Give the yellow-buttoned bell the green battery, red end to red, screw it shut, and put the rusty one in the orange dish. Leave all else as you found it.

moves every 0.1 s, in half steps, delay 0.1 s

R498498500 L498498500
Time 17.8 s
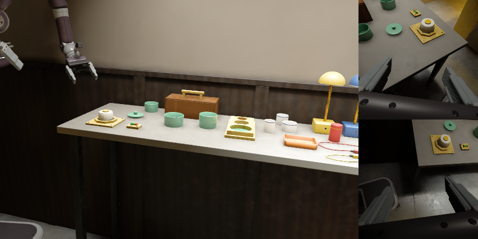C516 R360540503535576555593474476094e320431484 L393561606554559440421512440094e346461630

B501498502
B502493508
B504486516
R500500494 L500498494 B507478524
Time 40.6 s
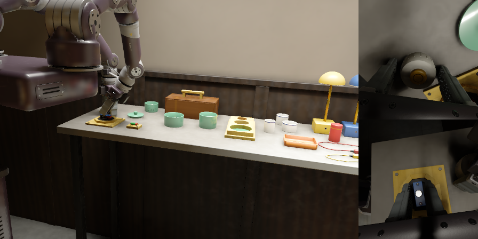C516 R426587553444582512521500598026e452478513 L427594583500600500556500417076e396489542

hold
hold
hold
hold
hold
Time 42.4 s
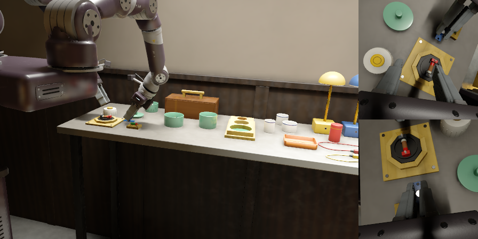C516 R451593550444582515527500596012e469485511 L427578560559580488495489401056e374478529

R500508498 L500496462514520465500e478522501
L501498482505510482500e492512508
hold
hold
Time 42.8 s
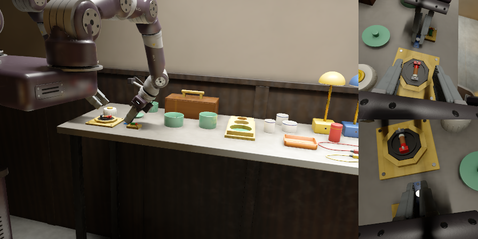C516 R451595550444582515527500596012e469486511 L427578554573567485480500402056e371481529

L500498498500500500500
hold
R500498498
hold
hold
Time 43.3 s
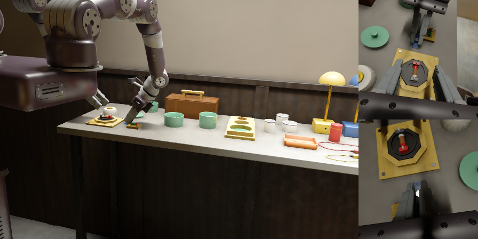C516 R451595550445582515527500596012e469486511 L427578554573566485480500402056e371481529

hold
R498498498500500500514
hold
hold
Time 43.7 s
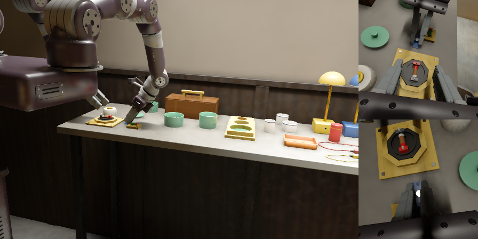C516 R451595550445582515527500596026e469486511 L427578554573566485480500402056e371480529

R500498498
R500492498 L500504498
R500474498 L504516498
R492458498 L510530497
R478448499500498500500 L512546495
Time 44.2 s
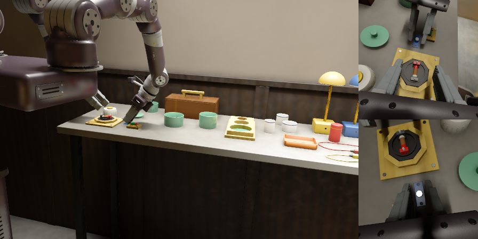C516 R451592550445582515527500596026e469482510 L428580554573566485480499402056e372484530

R454452502500496502500 L508546496
R424464506500494506500 L504532498502500500500
R406478507502492508500 L500516500
R414484506502492508500
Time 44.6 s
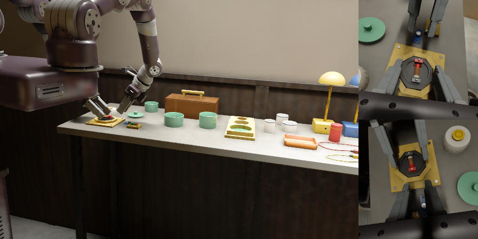C516 R439583551443581514524500597026e460475511 L429588554573566485480500402056e373490532

R436488505
R466492504
R488496501500498502500
hold
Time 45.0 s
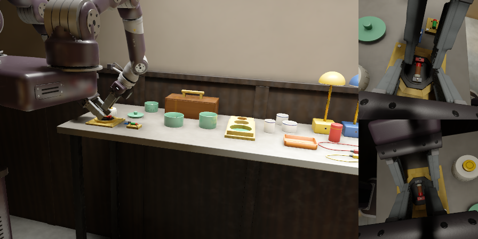C516 R428582552440579513521500598026e455475512 L429588554573566485480500402056e373490532

hold
hold
hold
R494506498500502500495
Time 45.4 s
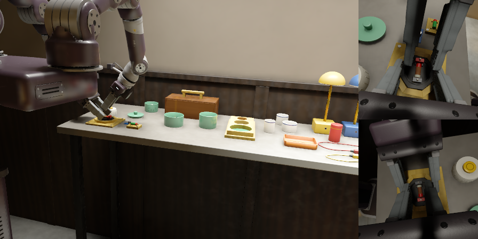C516 R428582552440579512520500598026e455475512 L429588554573566485480500402056e373490532

R490514499
R492528498
R496538498
R498536498
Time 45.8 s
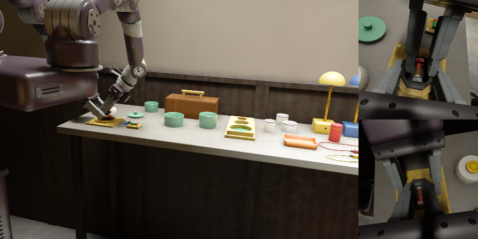C516 R427587553440579513521500598021e454479514 L429588554573566485480500402056e373490532

R500524498
R502510500502500500500
R500504498
hold
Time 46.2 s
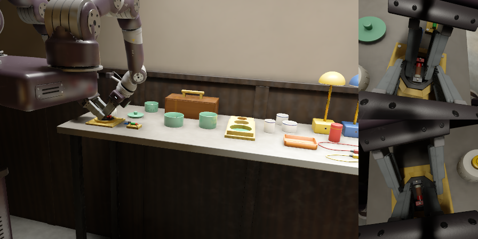C516 R427591553440579513521500598021e455483514 L429588554573566485480500402056e373490532

R500498498
hold
R500498498500500500480
R500498498
hold
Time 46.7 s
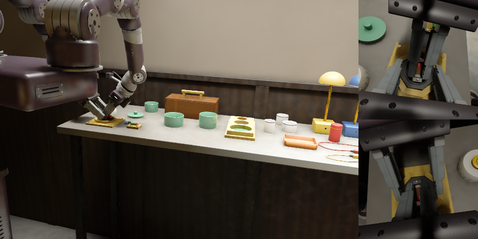C516 R427591553440579513521500598010e455483514 L429588554573566485480500402056e373490532

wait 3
R500492498
R500484498
R500468498
R502454498
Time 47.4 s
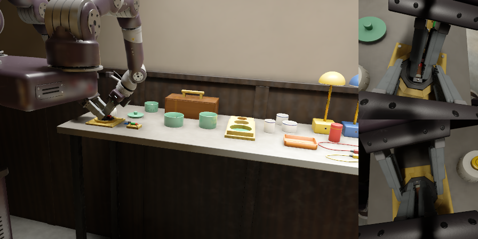C516 R427588552440579513521500598009e454480514 L429588554573566485480500402056e373490532

R516448493500506498500
R535452486496514496500 L500498496
R565464481494528492500 L500478496
R593478473491540490500 L504454496500500502480
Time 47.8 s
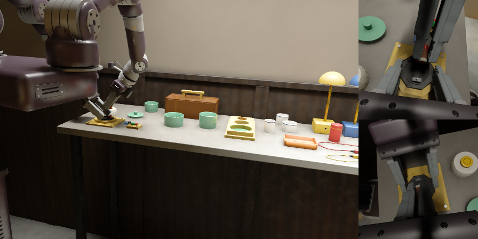C516 R432579551443580516528501596009e456472511 L429588554573566485480500402056e373490532

R610490466491548490500 L516442491500502504500
R616496464493552490500 L533446484502502508500
R618498464495552490500 L561472473503504512500
R618500464498554492500 L586500463503504516500
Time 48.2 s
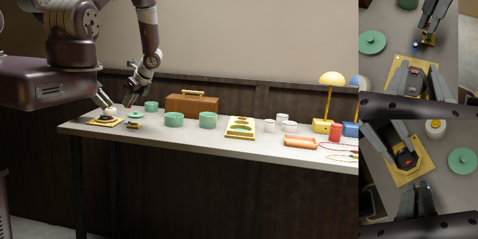C516 R457577544458585532563502578009e469463501 L436577551569570485479501402036e377479527

R618502464500554496500 L600516457503506520500
R614500466502552498500 L604516457505506520500
R599500469502544498500 L590512461505506518500
R575500476504536500500 L568508468505504514500
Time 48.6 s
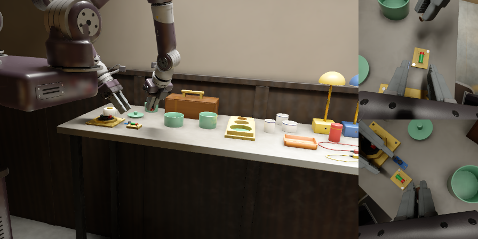C516 R477577538471585544584501554009e477462494 L455580543560579484475500403036e389479523

R543500486502522500500 L539504482
R518498493 L516502491
R502498500500502498500 L500500498500500500500
hold
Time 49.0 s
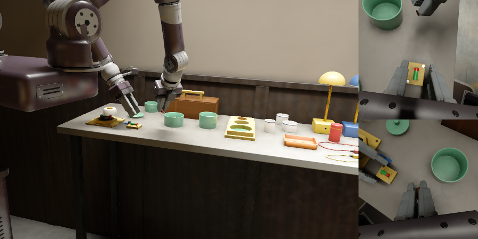C516 R486577535477585548591500542009e482462489 L462581539555582485474500403036e398479521

L498498500
hold
hold
hold
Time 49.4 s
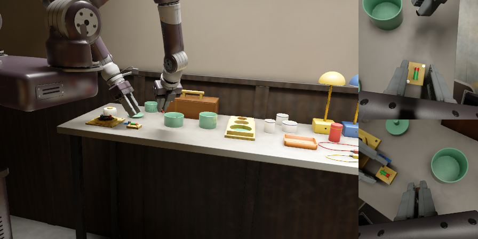C516 R486577535478585548591500542009e482462489 L462581539555582485474500404036e398479521

hold
R494498500
hold
hold
R498498498
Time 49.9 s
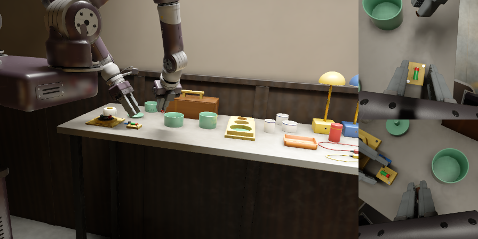C516 R485577535478585548591500542009e482462489 L462581539555582485474500404036e398479521

hold
L498506498500500500486
L498516496
L498528496
L498538498
L498534498
